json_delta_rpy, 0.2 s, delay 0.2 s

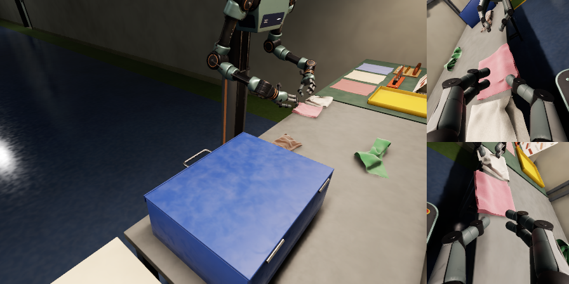R 381 -120 888, 39 77 -51, 79 1 61, 26, tips 0 -22 146, 12 21 146, -12 21 146. L 359 92 891, 35 -83 -45, -79 0 -62, 27, tips 0 22 146, 12 -21 146, -12 -21 146. Base. Camera 920 -1376 1458, -57 63 -54, 74 67 0

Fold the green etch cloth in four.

{"right": {"position": {"x": 7.4, "y": 0.2, "z": 3.6}, "rotation": {"roll": -0.5, "pitch": 0.2, "yaw": -0.5}}, "left": {"position": {"x": 8.3, "y": 0.4, "z": 3.4}, "rotation": {"roll": 0.9, "pitch": 0.1, "yaw": 0.7}}}
